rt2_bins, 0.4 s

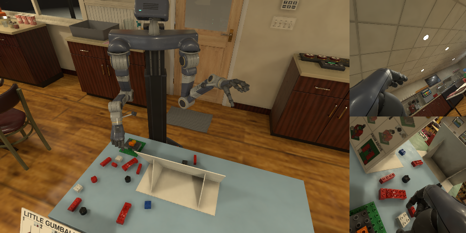R 402 -215 89, 1 -1 -100, 99 10 1, 28, tips 15 17 124, 15 77 125, 7 43 74, -10 40 66, -21 39 60. L 467 389 448, 89 24 -38, -36 -9 -93, 96, tips 15 12 123, 21 -106 124, 4 -106 125, -13 -107 122, -28 -104 102. Base. Camera 1244 -9 955, -78 10 -61, 10 99 3

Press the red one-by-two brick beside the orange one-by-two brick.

0 157 108 117 130 129 216 206 128 132 128 128 126 128 127 128 128 127 128 128 128 127 128 128 128 128 128 128 128 0 128 128 128 128 128 128 128 128 128 128 128 128 128 128 128 128 128 128
